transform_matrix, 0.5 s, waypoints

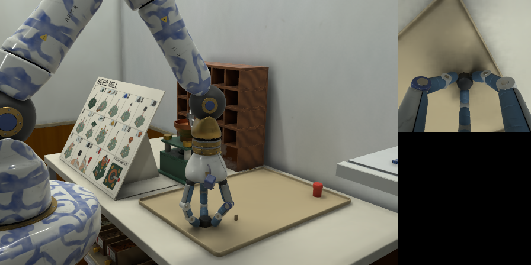R 425 -90 840, 0 -1 -100, -47 88 0, 30, tips 0 -23 146, 20 11 146, -20 12 147. Base. Camera -52 -717 1219, 57 79 -23, 81 -59 1
matrix: -0.885 -0.466 -0.003 0.425 -0.466 0.885 -0.005 -0.090 0.005 -0.003 -1.000 0.840; gripper: 0.030; thumb: 0.000 -0.023 0.146; index: 0.020 0.011 0.146; middle: -0.020 0.012 0.147
base: 0.000 0.000 0.000

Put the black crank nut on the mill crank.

matrix: -0.870 -0.493 -0.003 0.430 -0.493 0.870 -0.005 -0.083 0.006 -0.003 -1.000 0.861; gripper: 0.022; thumb: 0.000 0.011 0.125; index: -0.020 -0.011 0.113; middle: 0.020 -0.012 0.114
